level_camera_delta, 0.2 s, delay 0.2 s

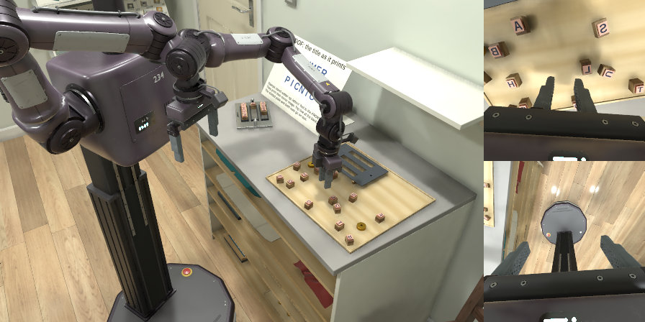R -128 578 812, 0 100 0, -59 0 -81, 110. L 230 932 1071, 0 100 0, 29 0 -96, 30. Base. Camera 1004, -3 62 79, 100 4 0

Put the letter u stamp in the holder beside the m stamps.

R500500500500500500500 L527514430500518499500 B500500500
